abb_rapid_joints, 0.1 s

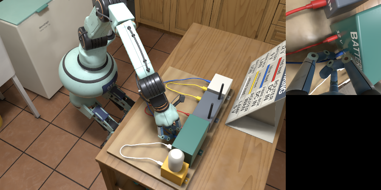R joints 32 24 82 26 48 4, 553 -269 912, 37 3 -93, 61 -76 22, 10, tips 0 -2 138, -18 -10 95, -14 11 138. Torso joints 132. Base. Camera 767 -814 1825, -35 55 -76, 86 51 -3
MoveAbsJ [31.7,24.0,82.4,25.6,47.9,4.3], vmax, fine, tool0;
g_MoveTo 10.4;
Set_thumb [0.0,-1.9,137.5];
Set_index [-17.6,-10.2,95.3];
Set_middle [-13.7,10.7,137.8];
Set_torso [131.8];
Set_base [0.0,0.0,0.0];

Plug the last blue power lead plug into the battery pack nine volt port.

MoveAbsJ [31.6,24.1,82.2,25.7,47.9,4.3], vmax, fine, tool0;
g_MoveTo 20.8;
Set_thumb [0.0,-9.0,138.8];
Set_index [-18.3,-10.0,95.2];
Set_middle [-22.9,13.3,141.9];
